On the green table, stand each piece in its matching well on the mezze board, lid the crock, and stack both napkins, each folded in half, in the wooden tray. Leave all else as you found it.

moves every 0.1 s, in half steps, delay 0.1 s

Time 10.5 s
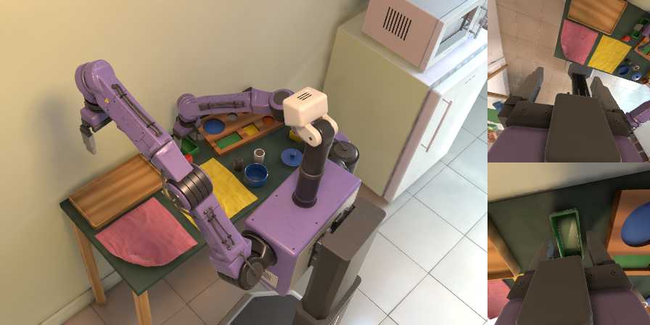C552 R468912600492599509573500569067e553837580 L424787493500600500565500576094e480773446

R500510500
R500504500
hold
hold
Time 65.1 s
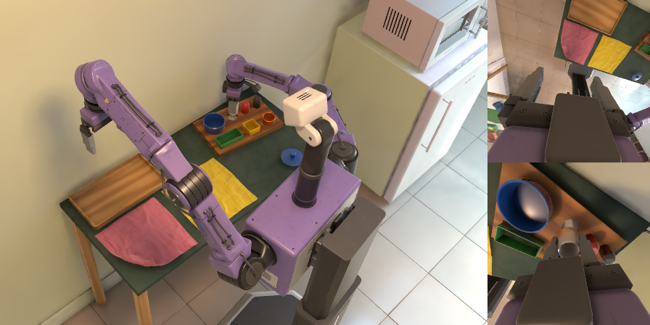C552 R514902638500600499519501598039e583840591 L424787493500600500565500576094e480773446

hold
hold
hold
hold
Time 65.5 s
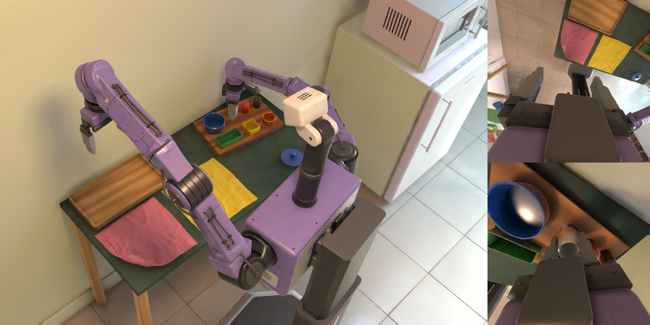C552 R514906639500600500518500598039e582841591 L424787493500600500565500576094e480773446

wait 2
R502506499501500502500
R502514499
R502522499
R502524499e499516498
R500522500
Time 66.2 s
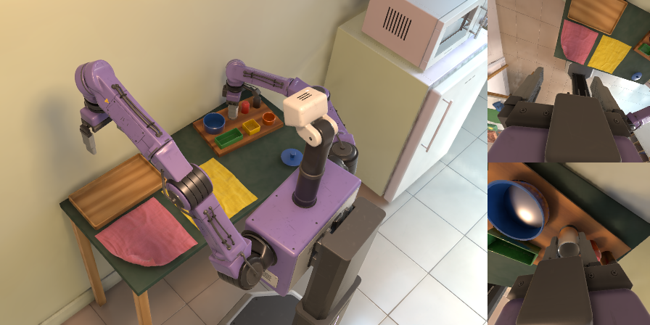C552 R514908639500600500519500598039e583842591 L424787493500600500565500576094e480773446

R500520500
R500514500
R499508498502500499513
hold
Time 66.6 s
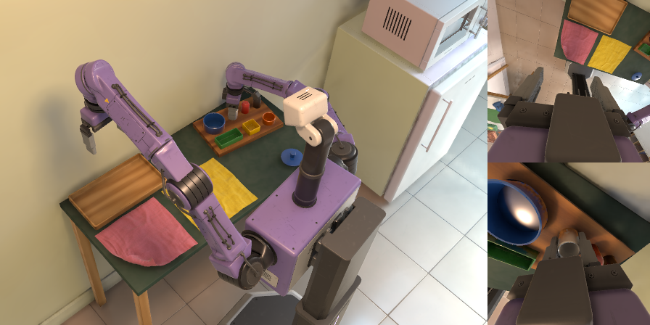C552 R514912639500600500518500598039e582844591 L424787493500600500565500576094e480773446

R500502500
hold
hold
hold
hold
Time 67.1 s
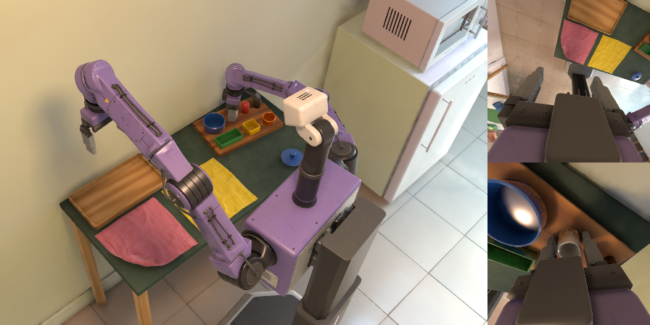C552 R514912639500600501519499598052e582844591 L424787493500600500565500576094e480773446

R500482500
R501460498
R509426494
R521404484
R547418460498510501500e577468510
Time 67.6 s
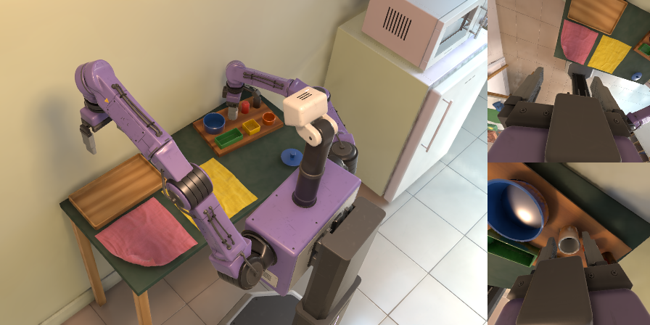C552 R514907639500600501519499598052e584842591 L424787493500600500565500576094e480773446

R576450436498520501492e615480502
R600482417498528501500e638488496
R610494410500530500500e641488485
R614500407498530499500e635492472
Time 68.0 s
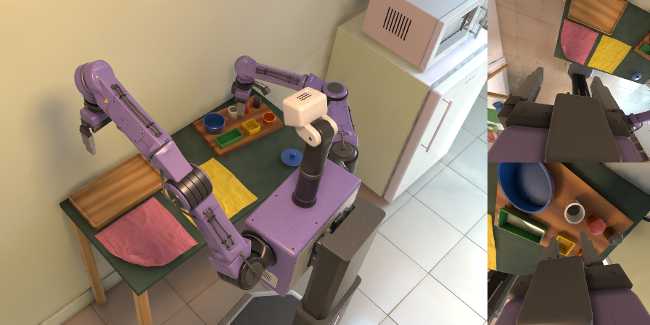C552 R524896630499600501527499596044e600837592 L424787493500600500565500576094e480773446

R613502405498530499500
R611502406498530499500
R613502405498530499500
R613502405498528499500
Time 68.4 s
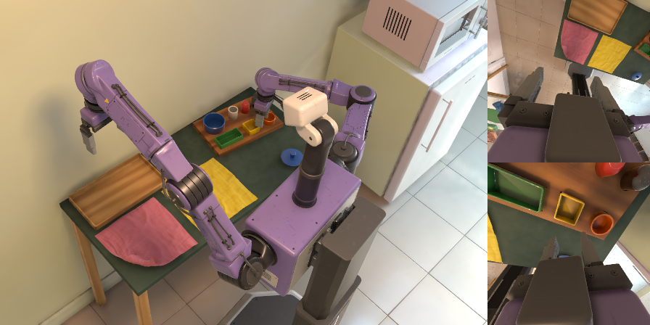C552 R543896614499600501543499590044e623836586 L424787493500600500565500576094e480773446

R613502405496528499500
R606504409498528499500
R596508418498528499500
R572524437498520499500
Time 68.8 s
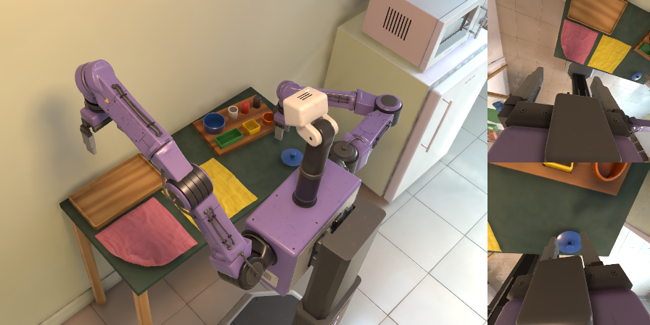C552 R562896599499600501557500582044e642835574 L424787493500600500565500576094e480773446

R547540460
R524552481
R509550494
R503534497
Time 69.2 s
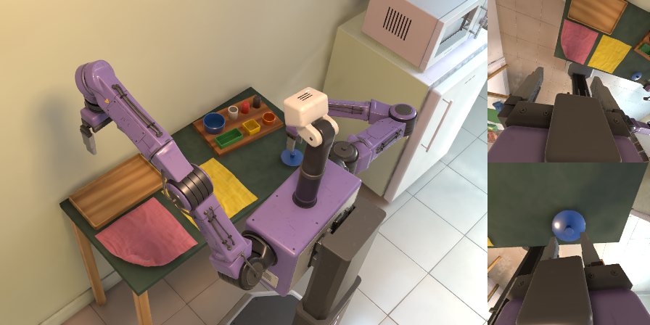C552 R571902590500600500564500577044e650834565 L424787492500600500565500576094e480773446

hold
R500504500
R500500500
hold
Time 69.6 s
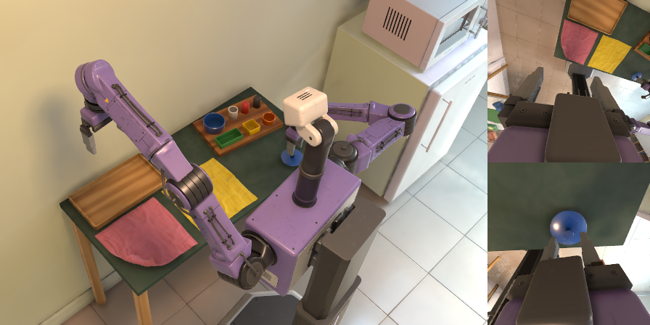C552 R572906590500600500564500577044e650834565 L424787493500600500565500576094e480773446

hold
hold
hold
R499510498
R499520498500502500500
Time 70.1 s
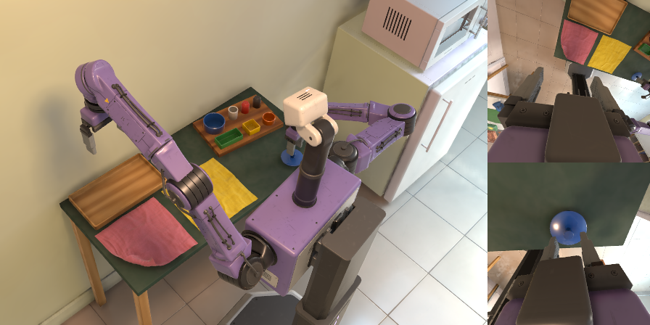C552 R572906590500600500564500577044e650834565 L424787493500600500565500576094e480773446

R499536498
R500544500
R500542500
R500534500
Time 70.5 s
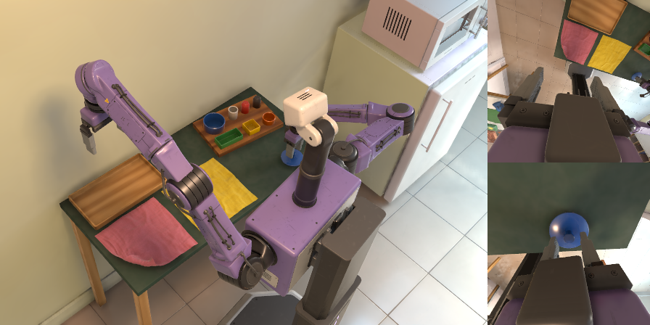C552 R572911590500600500565500576044e649835567 L424787493500600500565500576094e480773446

R500522500502500501500
hold
R500504500
R500502500500500500500
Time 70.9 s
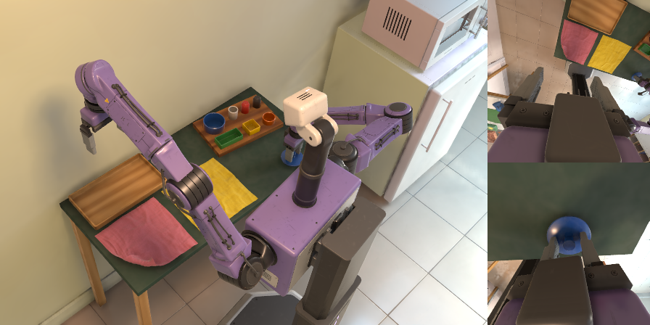C552 R572915590500600500565500576044e649835567 L424787493500600500565500576094e480773446

hold
R500500500500500500460
R500500500500500500460
R500498500500500500467
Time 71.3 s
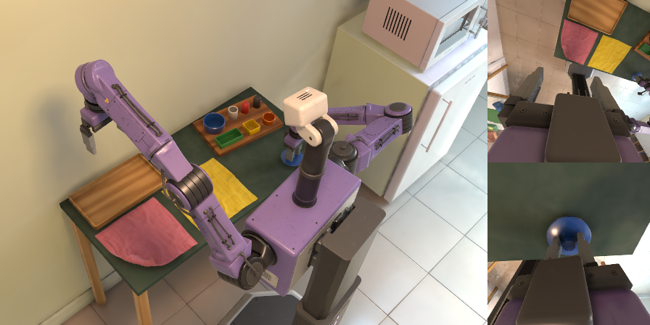C552 R572916590500600500565500576022e648835568 L424787493500600500565500576094e480773446

hold
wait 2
R500484500
R499464498e507492494
R498428501e511490487
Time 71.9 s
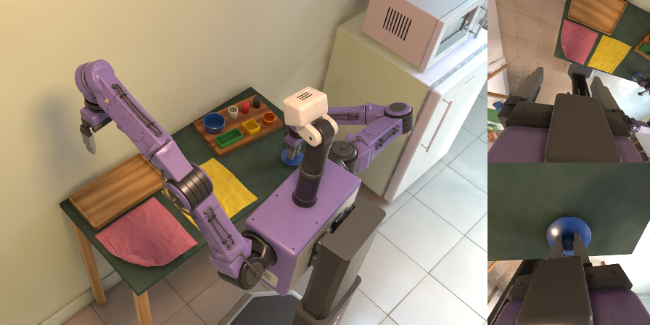C552 R572915590500600500565500576022e649835567 L424787493500600500565500576094e480773446

R492402502e508490492 Le500502500
R465404516
R431424529
R396458545
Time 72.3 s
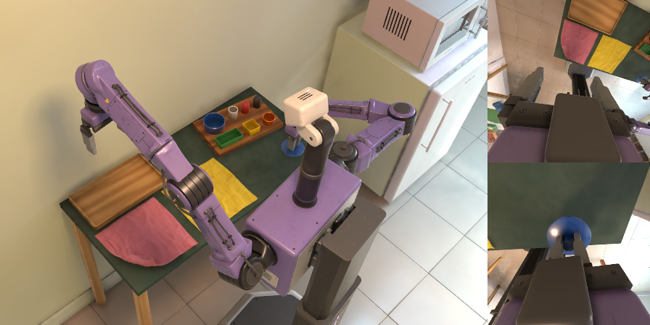C552 R569900591499600501565500576022e650834566 L424787492500600500565500576094e480773446

R380482553
R372498555
R372502555
R371504553
